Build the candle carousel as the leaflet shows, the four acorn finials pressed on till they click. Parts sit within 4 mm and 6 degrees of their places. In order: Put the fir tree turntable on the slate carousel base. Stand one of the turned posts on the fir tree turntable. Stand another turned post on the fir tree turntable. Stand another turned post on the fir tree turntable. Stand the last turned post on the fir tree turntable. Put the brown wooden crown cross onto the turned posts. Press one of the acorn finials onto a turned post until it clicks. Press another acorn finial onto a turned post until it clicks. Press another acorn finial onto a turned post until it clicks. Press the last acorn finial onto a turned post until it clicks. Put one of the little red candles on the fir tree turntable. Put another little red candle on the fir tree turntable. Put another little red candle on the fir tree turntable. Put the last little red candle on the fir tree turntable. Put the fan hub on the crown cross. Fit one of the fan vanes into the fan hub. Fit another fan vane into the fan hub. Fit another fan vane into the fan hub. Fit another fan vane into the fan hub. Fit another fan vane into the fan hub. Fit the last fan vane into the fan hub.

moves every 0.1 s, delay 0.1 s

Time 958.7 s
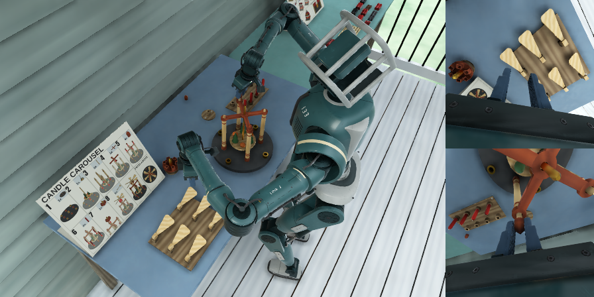C552 R518757518481597518432501426017e564699574 L472773423500600500505500400032e512723360

R500507500
R500509500
R500510500
R500510500
R501511500
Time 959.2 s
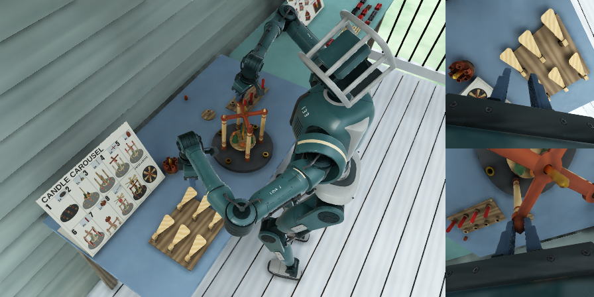C552 R518760518481596518432500426017e564700574 L472773423500600500505500400032e512723360

hold
R500510501
hold
hold
R501506501
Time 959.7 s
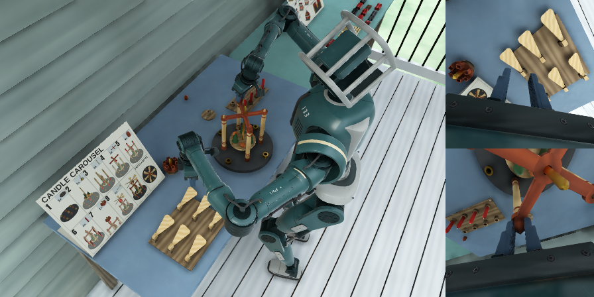C552 R518761518480596518432500426017e564701574 L472773423500600500505500400032e512723360

R501502501
R500499501
R500496501
R500496500
hold
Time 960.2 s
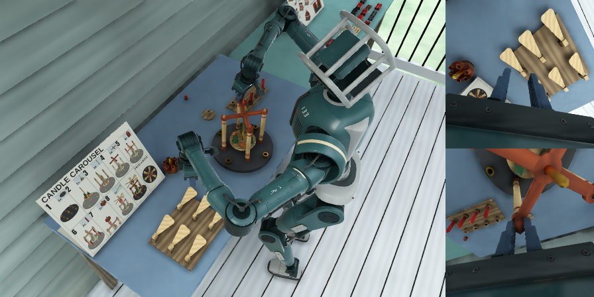C552 R518760518481597518432500426017e564700574 L472773423500600500505500400032e512723360

hold
hold
R500502500
R500504500500500500515
hold
hold
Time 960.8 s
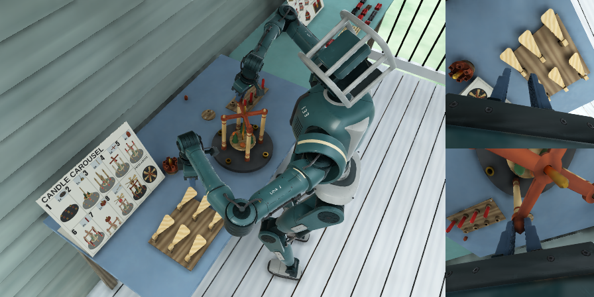C552 R518760518481597518432500426017e564701574 L472773423500600500505500400032e512723360

hold
hold
hold
hold
hold
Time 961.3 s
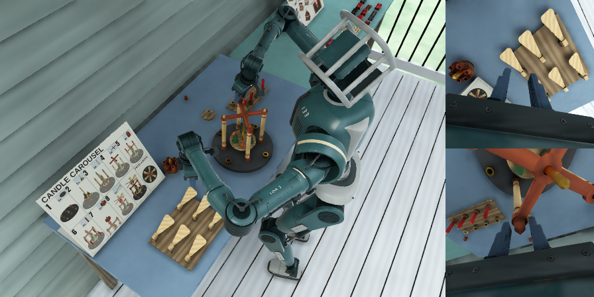C552 R518761518481597518432500426032e564701574 L472773423500600500505500400032e512723360

R500499500
R501492499e502493498
R503484498
R504479497
R502480498
R494490505501500501500
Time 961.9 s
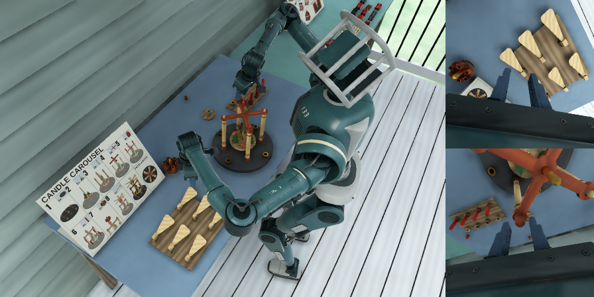C552 R519754517481597518432500426032e565696573 L472773423500600500505500400032e512723360

R484502514502500502514
R473515525503500503500
R465523532503500503500
R461527536503500504500e499515506
R459528538504500505500
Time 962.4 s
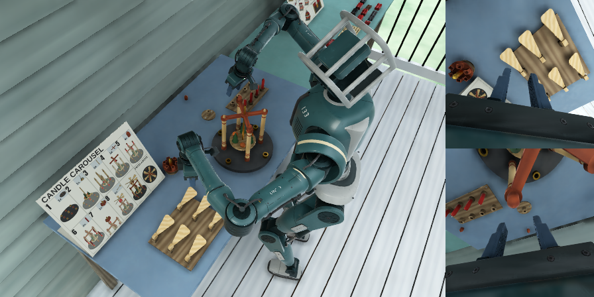C552 R507759528477595522432501426046e565702576 L472773423500600500505500400032e512723360

R458528539504500505500
R457529540504500504500
R457530540504499505500e491517498
R458530538504499505500e490516496
R459530537504500505500e486519493
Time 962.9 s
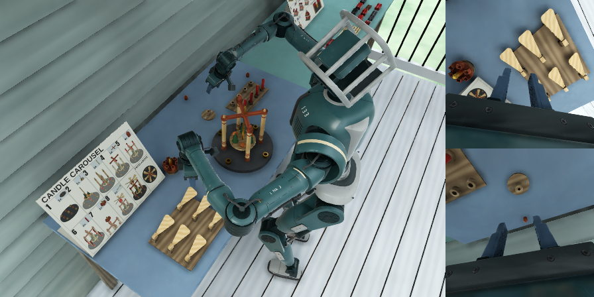C552 R485774549470591528433501426046e561711575 L472773423500600500505500400032e512723360

R459533537504500504500e485522491
R461537535503500504500e482525488
R464539533503500504500e482527486
R470538527e484526485
R476534521502499502500
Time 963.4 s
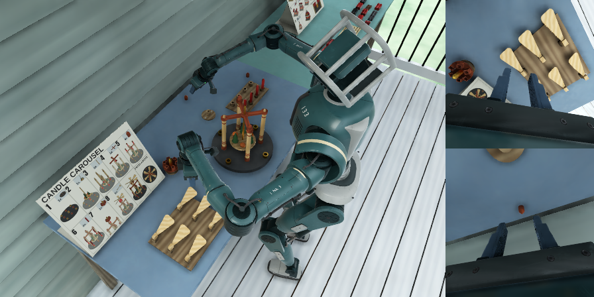C552 R465793568465588533432501426046e552724569 L472773423500600500505500400032e512722360

R483527514
R488519509
R493511505
R497506502500500501500
R499503501
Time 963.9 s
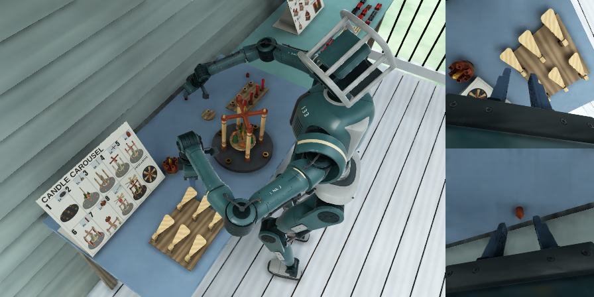C552 R458804574464587534433501426046e548732564 L472773423500600500505500400032e512722360

hold
hold
hold
R498504502
R496509504
R494514505
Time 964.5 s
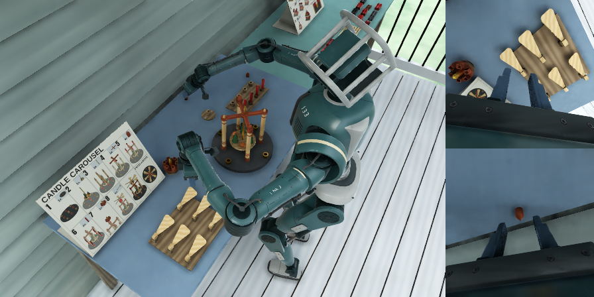C552 R457806574464587534433501426046e547733563 L472773423500600500505500400032e512723360

R493517506
R493517506
R494514505500500500486
R495510504
R497507503500500500460
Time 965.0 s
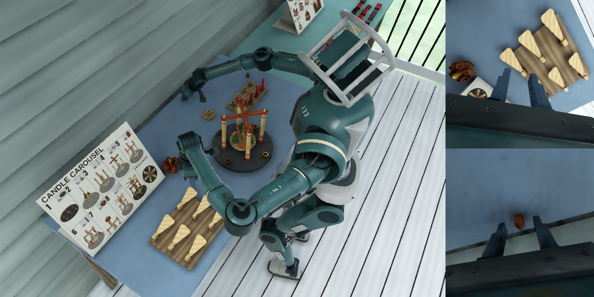C552 R454813577464587534433501426040e544740556 L472773423500600500505500400032e512723360

R498504501500500500465
hold
R500500500
R500499500
R500493500
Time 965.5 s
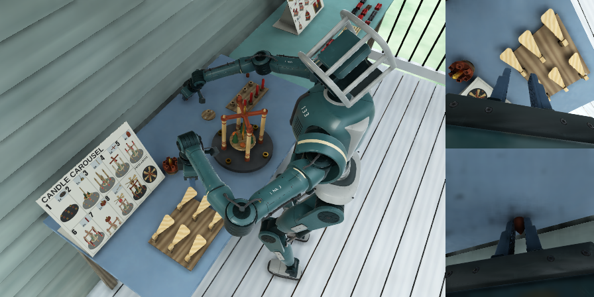C552 R453815578464587534433501426017e544741555 L472773423500600500505500400032e512723360

R501485498
R505472492
R510462483e510467522
R517458472
R522461463
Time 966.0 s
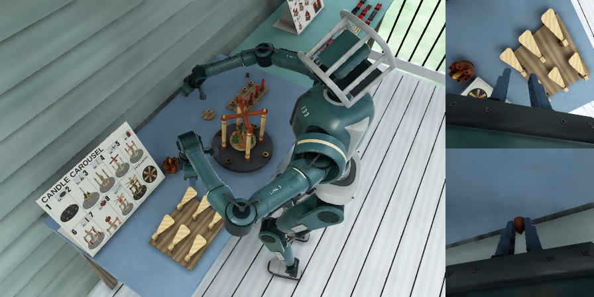C552 R456802573463586534433501426017e548729564 L472773423500600500505500400032e512723360

R525465457
R526468454
R527470452e504475502
R527471452e503475499
R528472452e501477496
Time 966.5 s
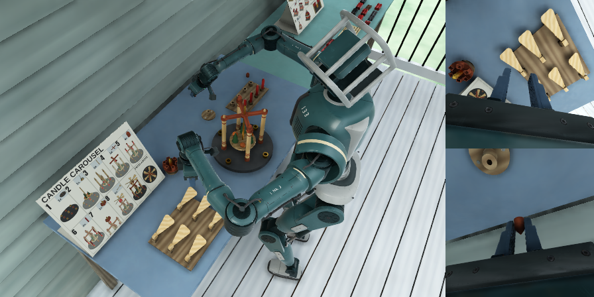C552 R470784549463586534433501426017e552715568 L472773423500600500505500400032e512723360

R528472451
R527472451
R527472451
R527472451
R528472451e492479480
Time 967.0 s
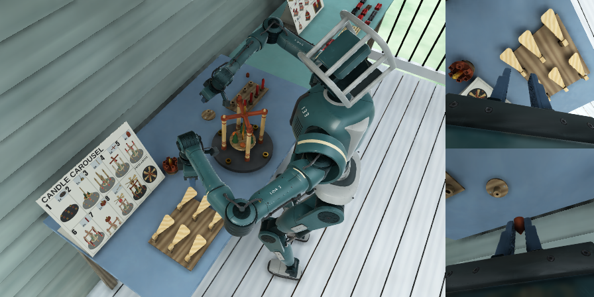C552 R484769524463587534433501426017e549706562 L472773423500600500505500400032e512723360

R527472451e491478476
R526473453e491480474
R524476458
R520480464500500500500
R515488473
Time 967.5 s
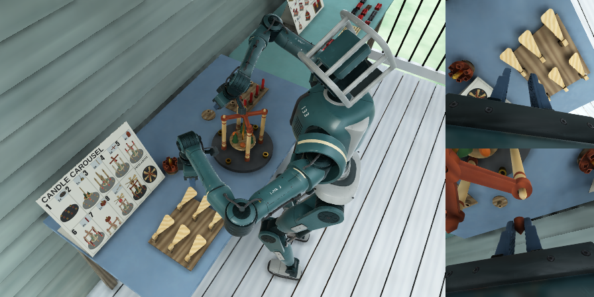C552 R497755500463587534433501426017e545696549 L472773423500600500505500400032e512723360

R510495482
R505500490
R502502496
hold
R500502500
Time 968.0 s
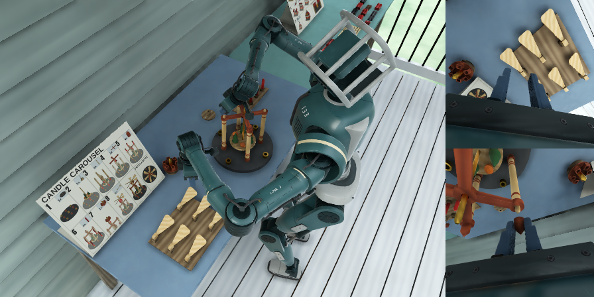C552 R501753493463587534433501426017e544695545 L472773423500600500505500400032e512723360

hold
hold
R500503500
R500506500
R500507500
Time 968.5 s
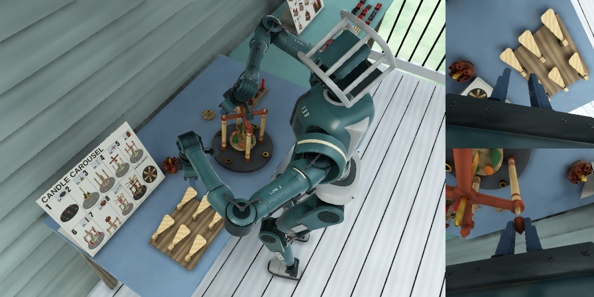C552 R501754493463587534433501426017e543696545 L472773423500600500505500400032e512723360

R500507500
R500507500
R500507500
R500509500
R500511500
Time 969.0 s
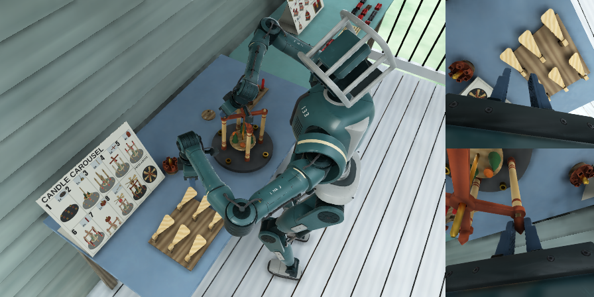C552 R501757493463587534433501426017e543697545 L472773423500600500505500400032e512723360

R500510500
R500510500
R500510501
hold
hold
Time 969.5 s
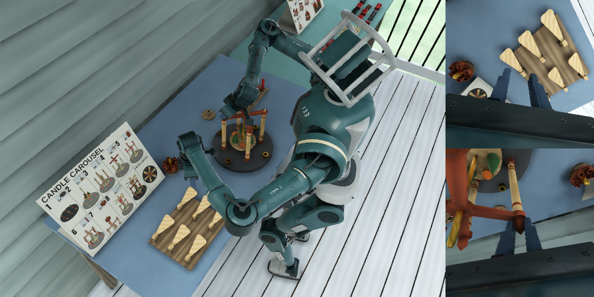C552 R501760493462586535433500426017e542699545 L472773423500600500505500400032e512723360

R500505501
R500502501
R499499501
R499496501e502495500
hold
R500497500
